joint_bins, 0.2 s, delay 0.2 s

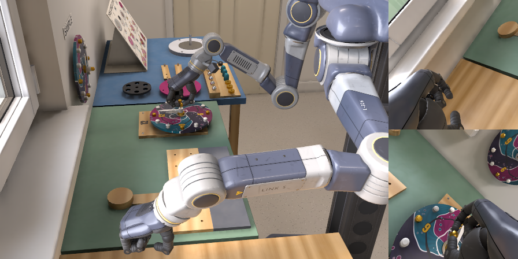R joints 28 12 -26 111 16 -85 -15, 467 -185 73, 0 0 -100, 95 30 0, 1, tips 17 35 106, 19 58 107, 7 45 63, -10 43 56, -22 42 51. L joints 87 78 -85 72 99 -61 -38, 476 513 142, 0 0 -100, -95 30 0, 12, tips 17 -28 106, 17 -66 108, 6 -43 74, -10 -40 66, -21 -39 59. Torso joints 595. Base. Camera 358 1080 760, 4 -85 -52, -100 -5 -1

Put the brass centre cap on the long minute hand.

128 126 129 125 127 132 128 0 128 128 128 128 128 128 128 128 128 128 128 128 128 128 128 128 128 128 128 128 128 128 33 128 128 128 128 128 128 128 128 128 128 128 128 128 128 128 128 128 128 128
